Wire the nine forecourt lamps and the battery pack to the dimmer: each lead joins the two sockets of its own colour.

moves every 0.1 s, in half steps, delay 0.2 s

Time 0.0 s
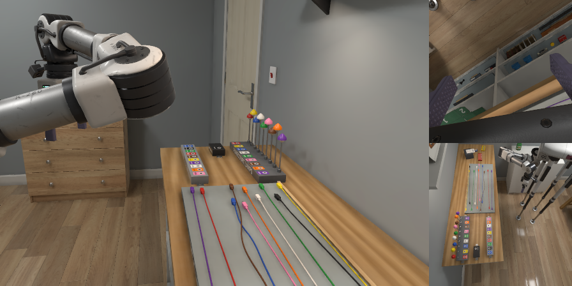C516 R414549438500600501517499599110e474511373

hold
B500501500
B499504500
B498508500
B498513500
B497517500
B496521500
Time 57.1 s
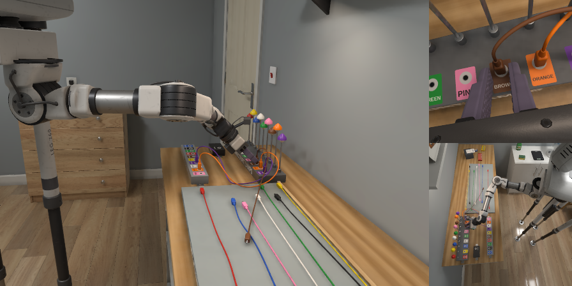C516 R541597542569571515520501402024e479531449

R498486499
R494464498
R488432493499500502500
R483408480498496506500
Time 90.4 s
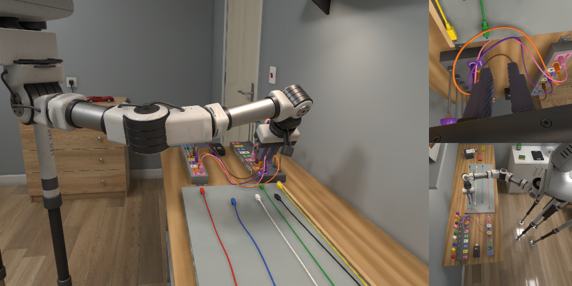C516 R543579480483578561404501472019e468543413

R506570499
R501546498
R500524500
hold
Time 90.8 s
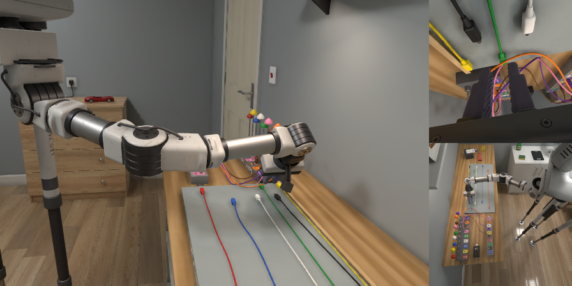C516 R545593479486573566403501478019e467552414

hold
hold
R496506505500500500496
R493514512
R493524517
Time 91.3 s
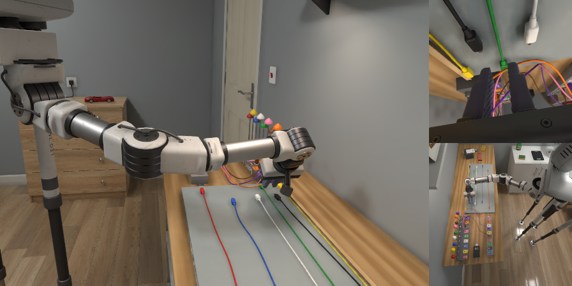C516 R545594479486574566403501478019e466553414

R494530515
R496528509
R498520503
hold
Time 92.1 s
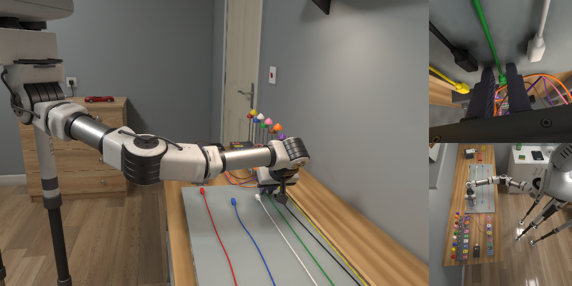C516 R543601482486574566403501478015e466556414

hold
hold
hold
hold
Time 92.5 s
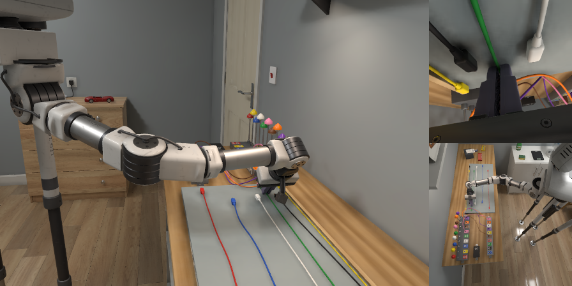C516 R543601482486574566403501478001e466556414

hold
R503498490
R507494478
R511492458
R512494447
R510498453
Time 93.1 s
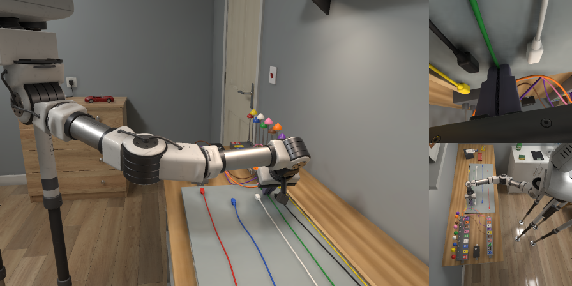C516 R544601479486574566403501477001e466555414

R507500470502500501514
R502500487
hold
hold
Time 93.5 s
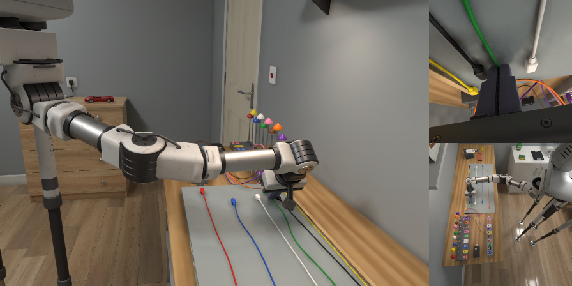C516 R546600470486574566403501478001e466554413

hold
hold
R500498500500500500509
R501490498
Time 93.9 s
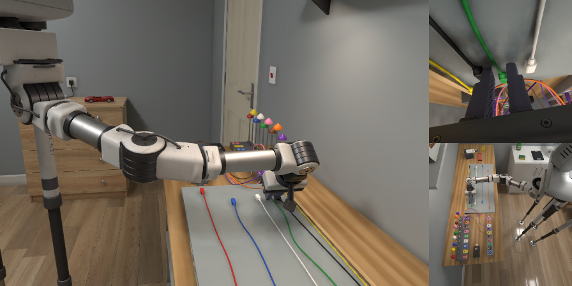C516 R546600470486574566403501478015e465554413

R501480498
R502468501
R500462503
R499472512502500501500
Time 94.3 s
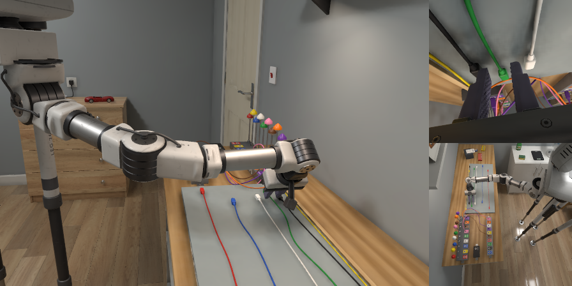C516 R546597470486574566403501478024e466552413

R496488519506500502500
R496498522508500503500
R498500516506500502500
R498500509
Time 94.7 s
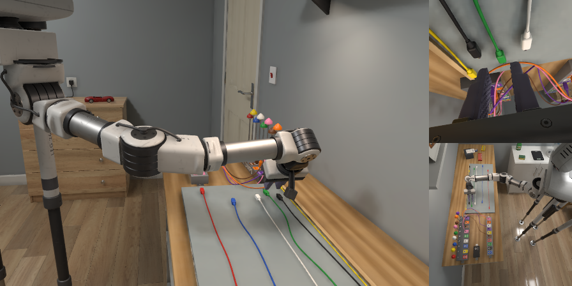C516 R545593473485572568403501478024e466552413

hold
R500500500
hold
R500502503
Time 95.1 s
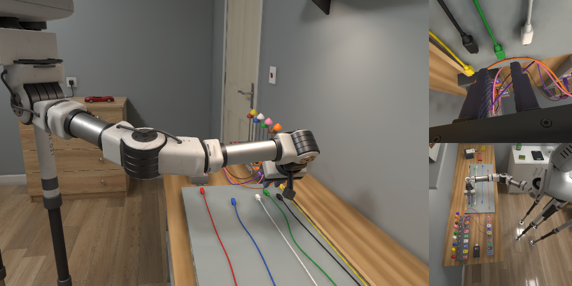C516 R545593475485570569403501478024e466552413

R497506510
R495514521500498500500
R493526527
R491532528501496498500e499526512
R494528518
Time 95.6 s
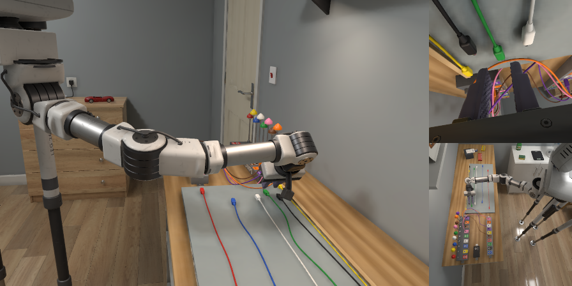C516 R544595478484570569403501477024e466554414

R497520508
hold
hold
R500500500500500500476
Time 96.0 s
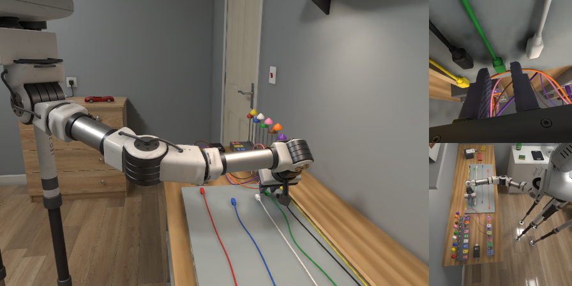C516 R544600481484570569403502476024e466557415

hold
hold
hold
hold
hold
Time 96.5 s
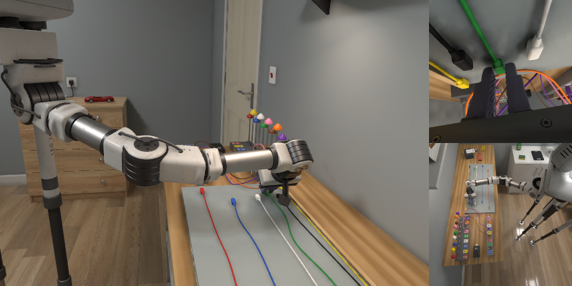C516 R544600481484570569403502476011e466557415

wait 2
R500488500
R500470500
R502440501
R501416506496498499500
R499400522488488496500
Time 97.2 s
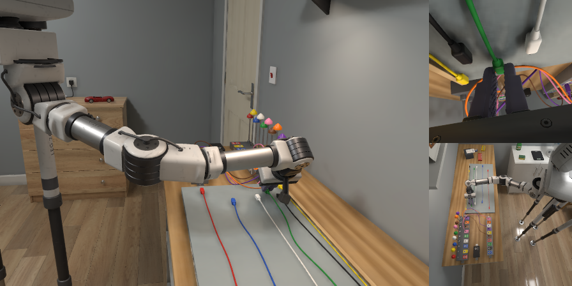C516 R544596481484570569403501476011e466554415

R495400544478478493500
R495420568467466488500
R494446585459456482500
R492474596456450475500
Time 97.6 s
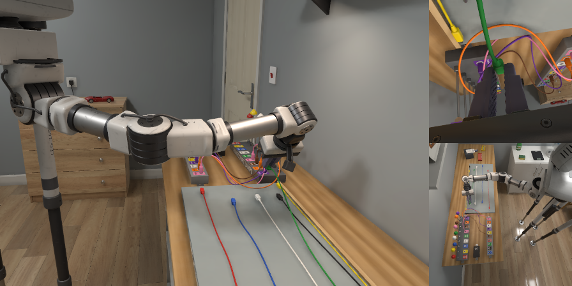C516 R543576487479578559406501465011e473538422

R490490597455450470500
R490498597459450465500
R492498598462448460500
R494500600466448458500
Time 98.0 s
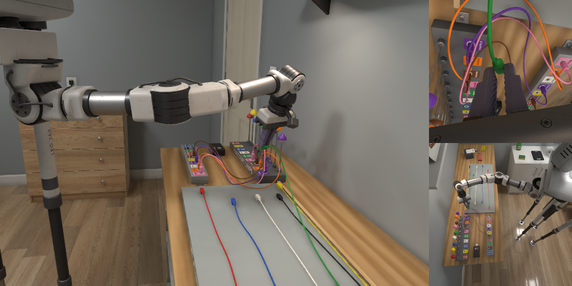C516 R541571507482596523425501434011e478525445

R494500600470450456500
R492500598476450452500
R492498598481448449500
R492498598486448448500
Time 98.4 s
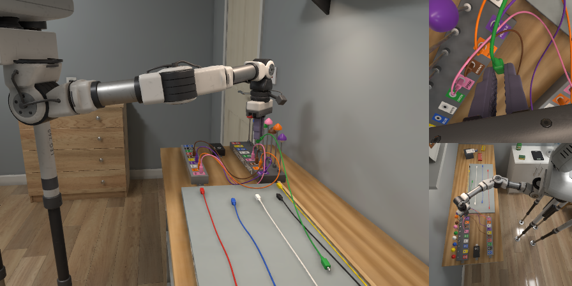C516 R539571529509599496456501410011e478519461

R492502598491450448500
R493508597495450449500
R492520591500452450500
R493542577502460460500
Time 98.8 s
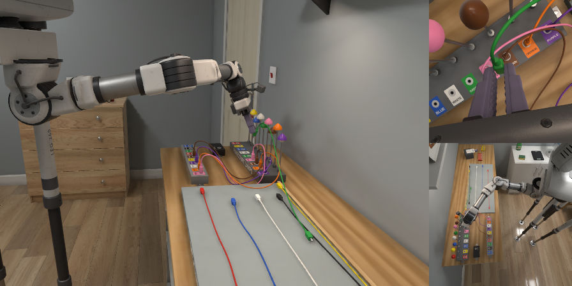C516 R537571550548588498492501400011e477515467

R494562555504470471500
R496576532503484482500
R499574512503494492500
R500558503501498498500
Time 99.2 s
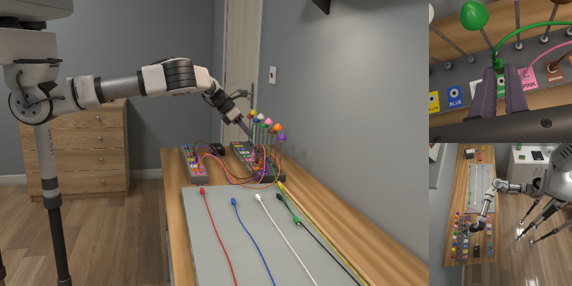C516 R536581564568572514519501402011e478521470

R500536500
R500516500
hold
hold
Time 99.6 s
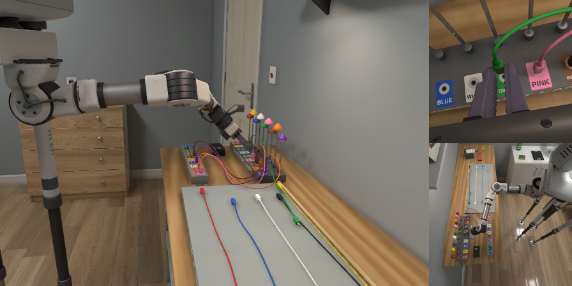C516 R536592565569571515520501402011e478526471

hold
R498510499
R498518499
R498522499
R500518500
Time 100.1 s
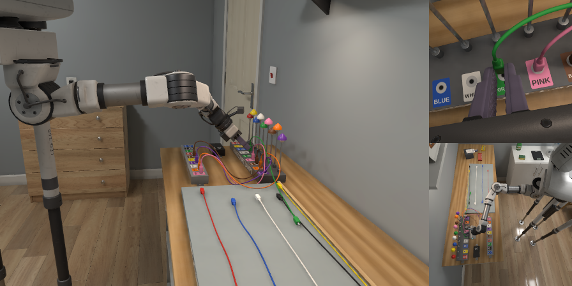C516 R536594565569571515520501402011e478527471

R499516502
R500516500
R500520500499500502500
R500522500499500504500
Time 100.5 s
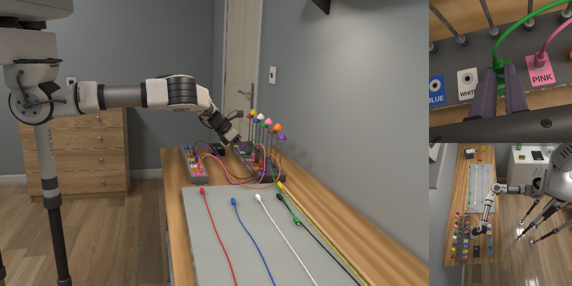C516 R536596565569570515520502402011e478528471

R500526500
R500524500498500506500
R500530500
R498534499
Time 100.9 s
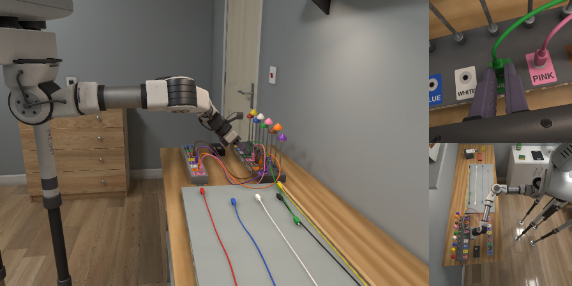C516 R536598565569571515520501402011e478530472

hold
R498530499
R500518500498498506500
R500506500499498504500
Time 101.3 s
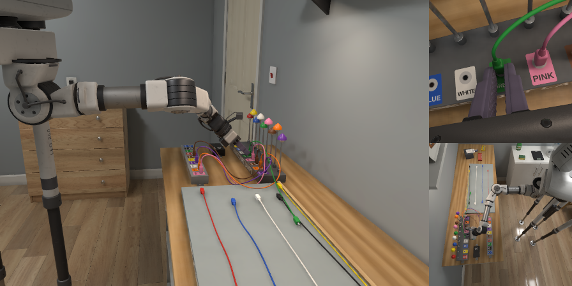C516 R536598565570570515520501402011e478530472

R500504500
hold
hold
R500504500500500500513
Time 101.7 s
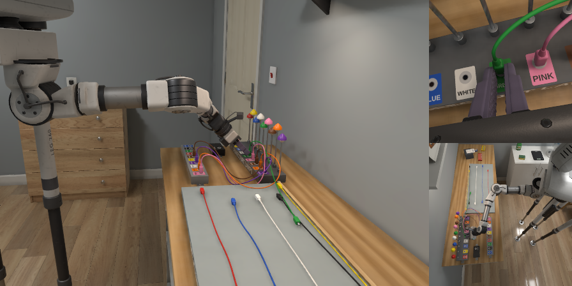C516 R536598565569571515520501402011e478529471

hold
hold
hold
hold
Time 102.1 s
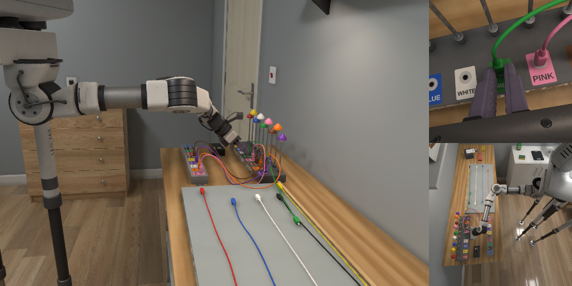C516 R536598565569570515520501402017e478530471

hold
R500492500
R497478500
R492452497
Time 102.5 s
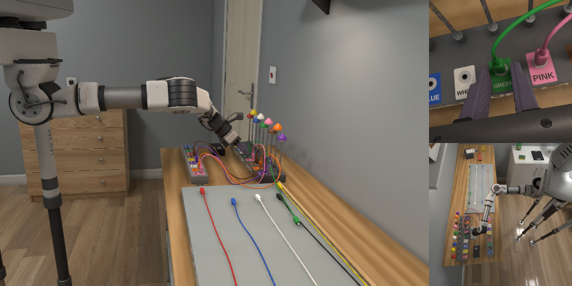C516 R536598565569571515520501402024e478529471

R487422491500498503500
R489404472497492510500
R495402446495484521500
R506422415490474530500
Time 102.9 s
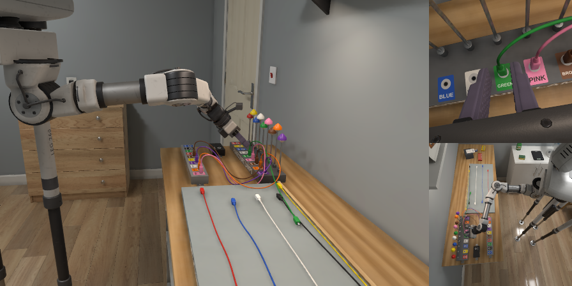C516 R533583562567573517523501403024e478521466

R515450385485462541500
R523476368478456546500
R529490363476454547500
R529500363471452546500
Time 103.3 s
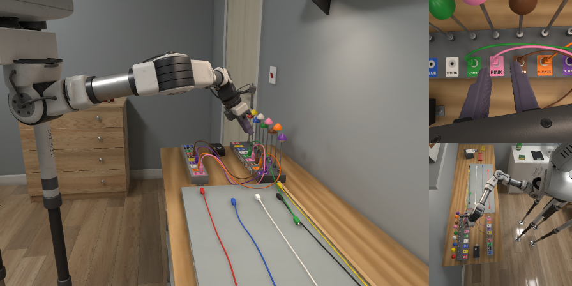C516 R536571540541589521546500411024e476514445

R529502363468452543500
R526502363464454538500
R528502361461454536500
R529500363456454532500
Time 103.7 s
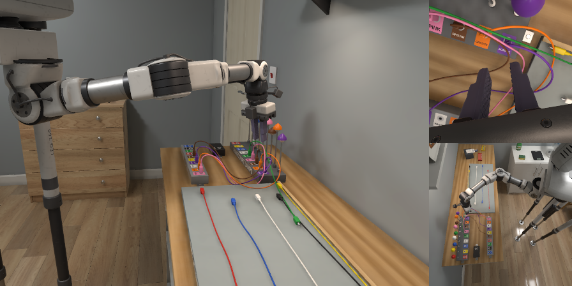C516 R542571511507599508573500432024e476516441

R529500363454454528500
R529498363452454524500
R529498360449454519500
R530504361448454514500
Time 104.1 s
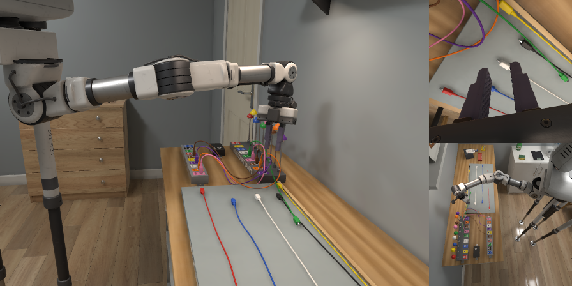C516 R548571483489596476592501460024e478517450

R532514362448454509500
R529534377452458507500
R522558399460464503500
R515576432473476500500
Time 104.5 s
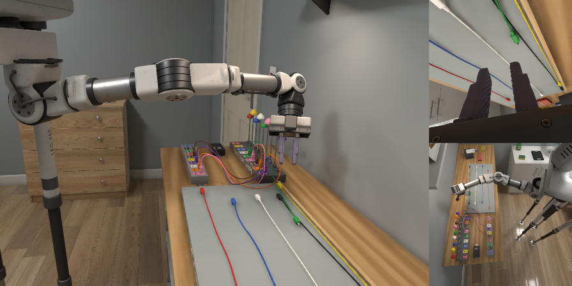C516 R554574454495581441600500492024e478518447

R509584464484488498500
R504572488493494500500
R501552498
R500528500
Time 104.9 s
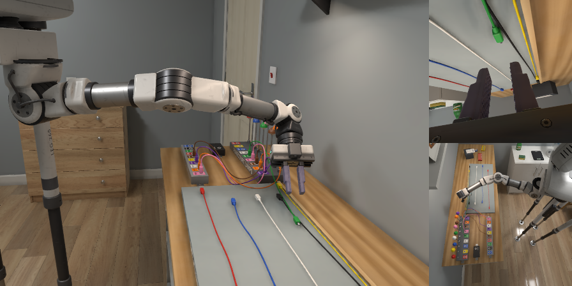C516 R556590445503572430600500504024e478525444

hold
hold
hold
R501506488
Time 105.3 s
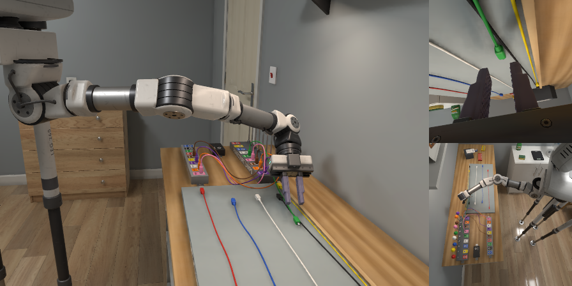C516 R557594445503572430600500504024e478527444

R502514477501498498500
R503526470501496498500
R503532470500494500500
R501530481
R502520494
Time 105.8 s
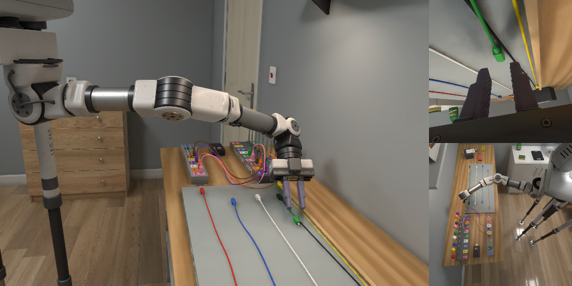C516 R557598440505572431600499506024e478529440

R500508500
hold
R500500500
R500500500500500500476
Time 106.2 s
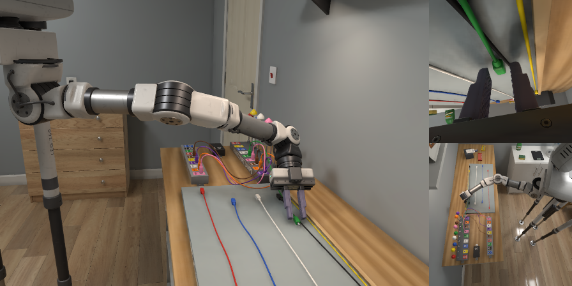C516 R557601439505572431600500507024e478530440

hold
R500500500
hold
hold
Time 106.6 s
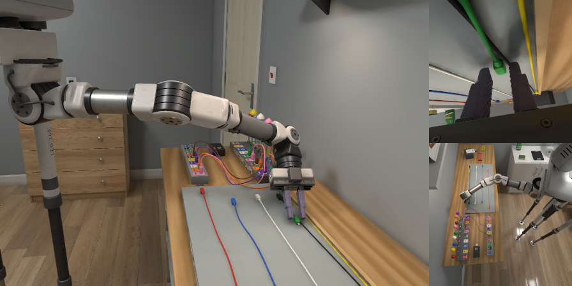C516 R557601439505572431600500507011e478530440

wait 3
R500486500
R500468500
R499438502501502498500
R496414509503504500500
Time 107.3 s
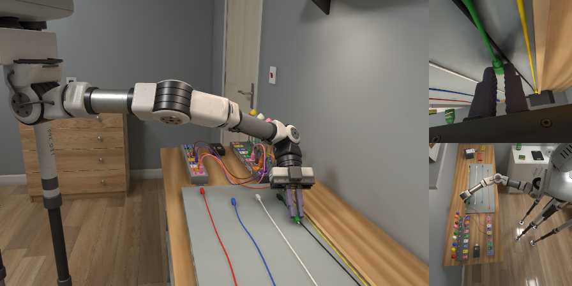C516 R557598439505572431600499507011e478528440

R483400530509510502500
R469398552516516502500
R453418580526524499500
R441444601534530498500
